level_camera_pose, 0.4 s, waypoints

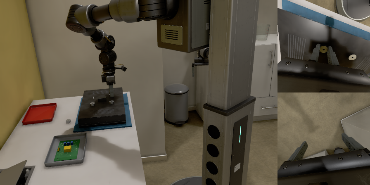R 400 621 1808, 0 100 0, -99 0 14, 110. L -186 568 1420, 0 100 0, 18 0 -98, 24. Base. Camera 645, -2 37 93, 100 6 0
R600655702500600500401500514110 L454642605500600500518500402024 B500500500

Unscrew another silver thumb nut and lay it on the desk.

L453642605500600500590500456020
